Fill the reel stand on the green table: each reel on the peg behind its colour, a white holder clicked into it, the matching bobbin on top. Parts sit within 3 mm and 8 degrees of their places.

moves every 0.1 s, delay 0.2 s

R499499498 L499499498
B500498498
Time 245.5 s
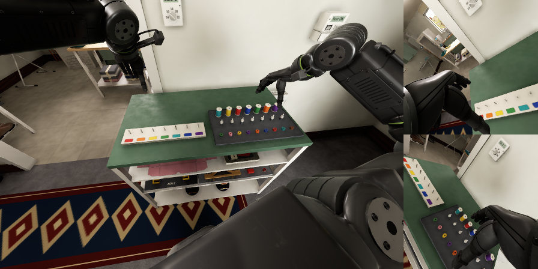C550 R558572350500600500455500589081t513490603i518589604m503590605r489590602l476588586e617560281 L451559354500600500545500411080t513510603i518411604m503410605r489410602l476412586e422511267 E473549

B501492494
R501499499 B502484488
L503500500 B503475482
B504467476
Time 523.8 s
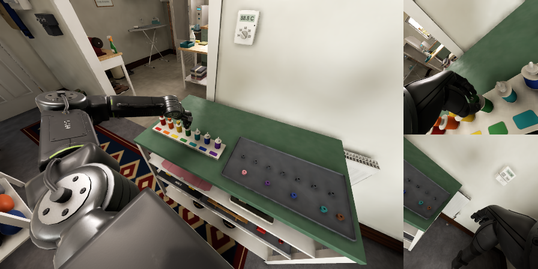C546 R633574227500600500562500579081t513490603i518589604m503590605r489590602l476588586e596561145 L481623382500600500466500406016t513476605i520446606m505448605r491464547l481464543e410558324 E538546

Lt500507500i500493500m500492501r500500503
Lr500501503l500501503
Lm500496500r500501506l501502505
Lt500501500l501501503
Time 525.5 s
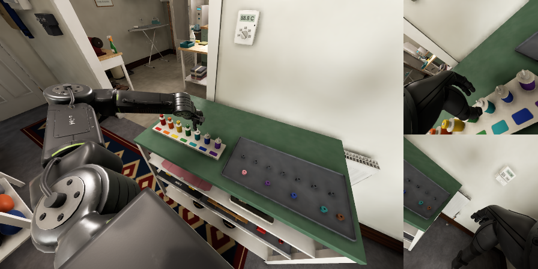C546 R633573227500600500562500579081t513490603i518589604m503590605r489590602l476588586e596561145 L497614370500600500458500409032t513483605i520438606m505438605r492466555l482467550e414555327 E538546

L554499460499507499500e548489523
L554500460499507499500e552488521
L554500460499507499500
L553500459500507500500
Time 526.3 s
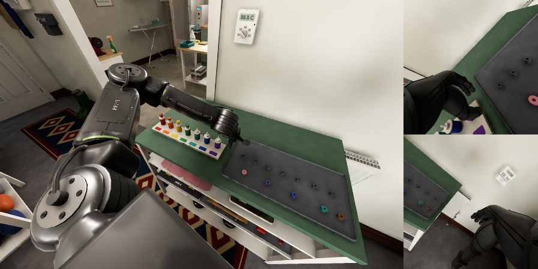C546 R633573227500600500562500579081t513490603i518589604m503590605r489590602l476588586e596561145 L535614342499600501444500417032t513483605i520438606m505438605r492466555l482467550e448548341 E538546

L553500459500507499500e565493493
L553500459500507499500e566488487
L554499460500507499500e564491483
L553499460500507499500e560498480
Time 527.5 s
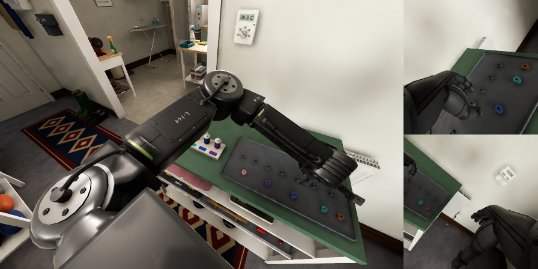C546 R632573227500600500562500579081t513490603i518589604m503590605r489590602l476588586e595561145 L589614302499600500426499432032t513483605i520438606m505438605r492466555l482467550e509547324 E538546

L546516466500506499500e531550458
L531532477500506498500e520548467
L515544489500506498500e507549479
L503545499501505498500e497544490
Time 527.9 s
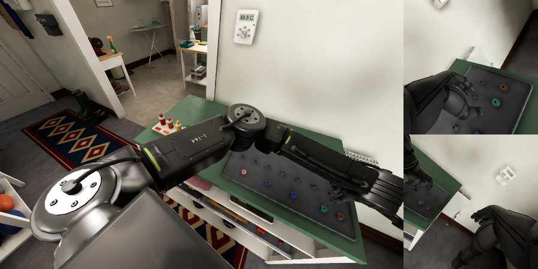C546 R632573227500600500562500579081t513490603i518589604m503590605r489590602l476588586e595561145 L609618287498600500421499439032t513483605i520438606m505438605r492466555l482467550e522561311 E538546

L498536502501504499500e495537493
L497521502e495523496
L498510501
hold
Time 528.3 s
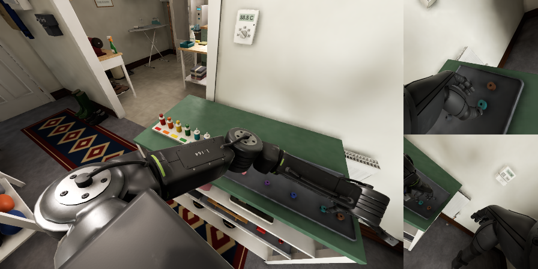C546 R632573227500600500562500579081t513490603i518589604m503590605r489590602l476588586e595561145 L612632286499600500417500444032t513483605i520438606m505438605r492466555l482467550e523576305 E538546

hold
hold
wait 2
L497499501
hold
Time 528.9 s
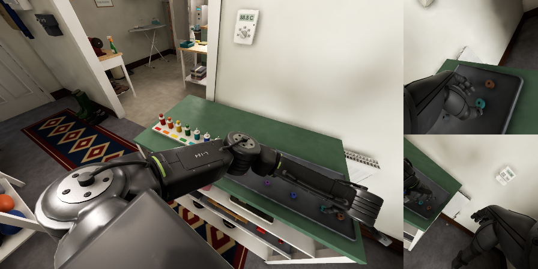C546 R632573227500600500562500579081t513490603i518589604m503590605r489590602l476588586e595561145 L611633286500600500417500444032t513483605i520438606m505438605r492466555l482467550e523579304 E538546

hold
hold
hold
L499506500
L499512500
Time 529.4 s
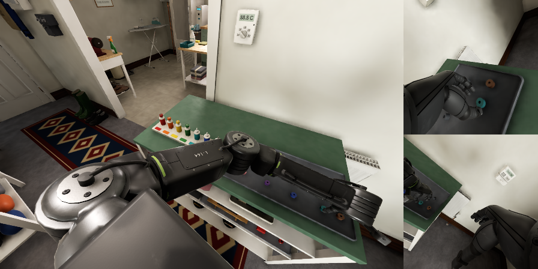C546 R632573227500600500562500579081t513490603i518589604m503590605r489590602l476588586e595561145 L611633286500600500417500444032t513483605i520438606m505438605r492466555l482467550e523579305 E538546

L499516500
L498514500
L498509500
hold
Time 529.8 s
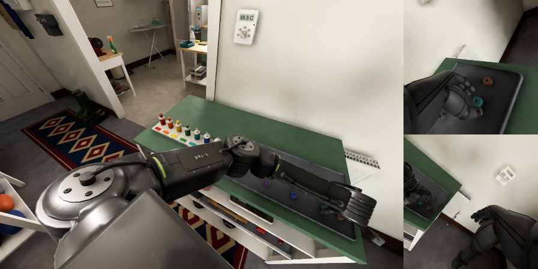C546 R632573227500600500562500579081t513490603i518589604m503590605r489590602l476588586e595561145 L611637286500600500417500444032t513483605i520438606m505438605r492466555l482467550e522580304 E538546

hold
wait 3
Lt500493500i500506500m500505500
hold
Li500506500m500505500
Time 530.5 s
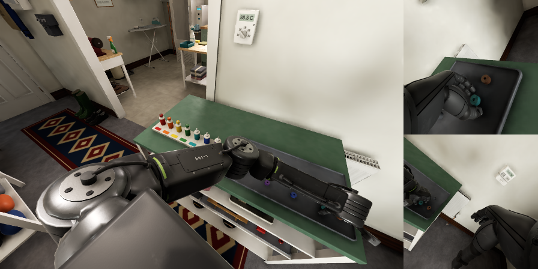C546 R632573227500600500562500579081t513490603i518589604m503590605r489590602l476588586e595561145 L611639286500600501417500444032t513483605i520438606m505438605r492466555l482467550e522582303 E538546

Lt500494500i500506500m500505500
Lt500494500i500506500m500505500
Li500506500m500505500
Lt500499499i500501499m500505500
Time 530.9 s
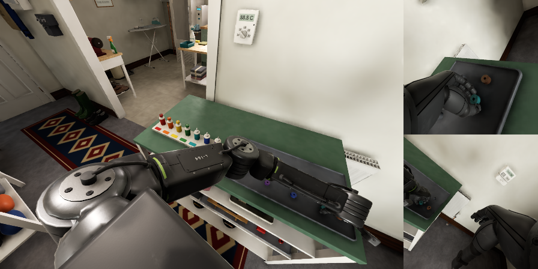C546 R632573227500600500562500579081t513490603i518589604m503590605r489590602l476588586e595561145 L611639286500600501417500444019t513476605i520445606m505444605r492466555l482467550e522582303 E538546

Lm500505500
Lt500492498i499505498m500501499
Lt501486497i499508499m500502499r500500498l500500498
L498494499t501489498i500506499m500500499
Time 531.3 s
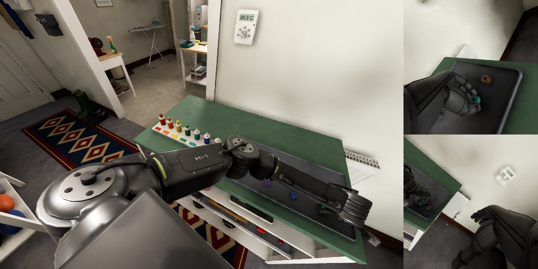C546 R632573227500600500562500579081t513490603i518589604m503590605r489590602l476588586e595561145 L611639286500600501417500444015t513476605i520447606m505448606r492466555l482467550e522582303 E538546

L499484499500499500500t501490497i499507498m500503498r500500497l501500498
L499470500500497500500m500504498l501500498
L499456500500495500500t501490497r500500498
L494448503500494500500r500500498l500500498e501471511
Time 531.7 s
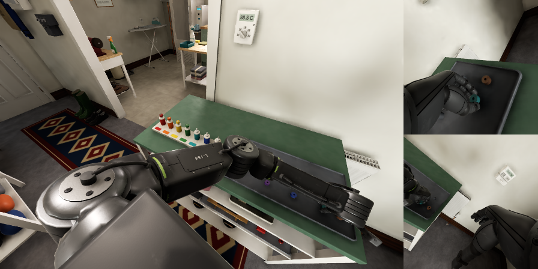C546 R632573227500600500562500579081t513490603i518589604m503590605r489590602l476588586e595561145 L611637286500600501417500444013t512473605i521448606m505448605r492466553l482467548e522581304 E538546

L486446509500494500500t502488497i499507498r500500498l500500498e496461520
L474456519500494500500t502487497i499508498m500504498r500500498e486460531
L461471529500494500500t503487496m500505498r500500498l500499498e477464538
L450486536500493500500r500500498e468465542
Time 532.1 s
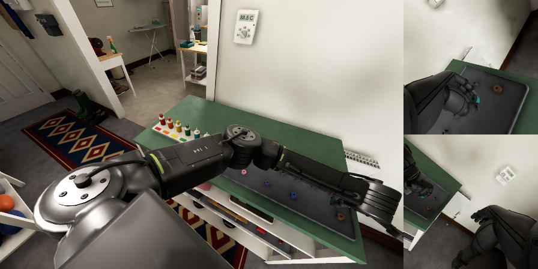C546 R632573227500600500562500579081t513490603i518589604m503590605r489590602l476588586e595561145 L610622287500600501421500439013t512474605i520448606m505448605r492466551l482467546e522572308 E538546

L445495539499493501500r500499498l500499498e462462542
L443499540499493501500e460457536
L444500540499493501500e458459531
L444500540500493501500e458465526
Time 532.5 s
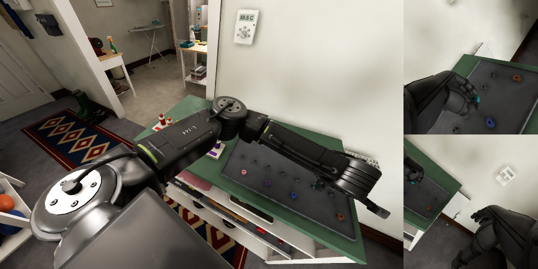C546 R632573227500600500562500579081t513490603i518589604m503590605r489590602l476588586e595561145 L596614298501600501426502433012t513473605i521448606m506448605r492466549l482466544e513560322 E538546

L444500541500493501500i498509497r500499499e454472524
L443499541499494502500e450480523
L443500541499494502500e446488522
L443500540499493501500e445494519
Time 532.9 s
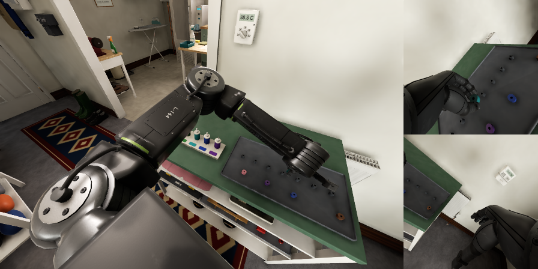C546 R632573227500600500562500579081t513490603i518589604m503590605r489590602l476588586e595561145 L579614310501600501430502428012t513473605i521448606m506448605r492465548l482465543e498547332 E538546

L444500540500493501500e443497516
L444500540500493501500e442498512
L444500540500493501500e439501509
L444500540500493501500e438503505
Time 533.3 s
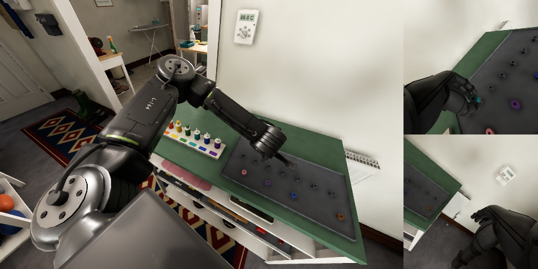C546 R632573227500600500562500579081t513490603i518589604m503590605r489590602l476588586e595561145 L558614326501600500437501423012t513473605i521448606m506448605r492465547l482465543e479544339 E538546

L443501540500493501500e437507501
L444501540500494501500
L444500540500494500500
L445500540500493500500
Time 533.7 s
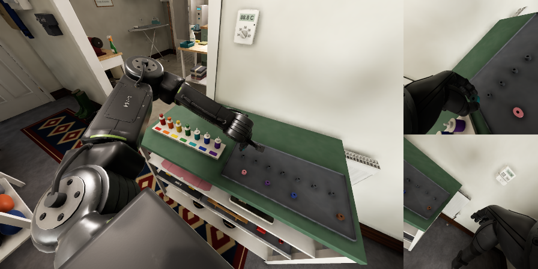C546 R633573227500600500562500579081t513490603i518589604m503590605r489590602l476588586e595561145 L540614340500600500443500418012t513473605i521448606m506448605r492465547l482465543e457544342 E538546

L445500539500493500500
L445500539500493501500e448507482
L445500539500493501500e451507480
L446500539501494500500e458508479
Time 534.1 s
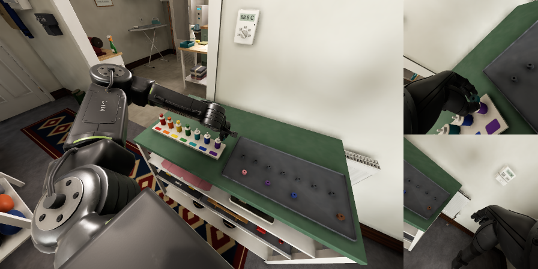C546 R633573227500600500562500579081t513490603i518589604m503590605r489590602l476588586e596561145 L521614354500600500450500414012t513473605i521448606m506448605r492465547l482465543e436548338 E538546

L449500536501494500500
L456502531501495500500t503487496i497509497r499499499l500499500
L466504524500496501500
L478505515500497501500
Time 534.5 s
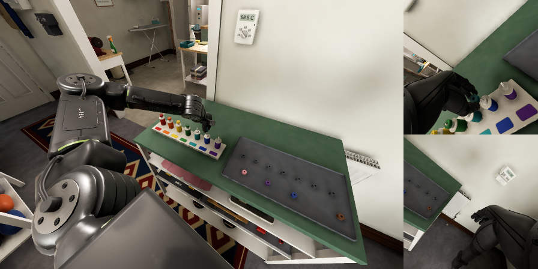C546 R633573227500600500562500579081t513490603i518589604m503590605r489590602l476588586e596561145 L503614368501600500456500410012t513473605i521448606m506448605r492465547l482465543e420551331 E538546

hold
L496501502
hold
hold
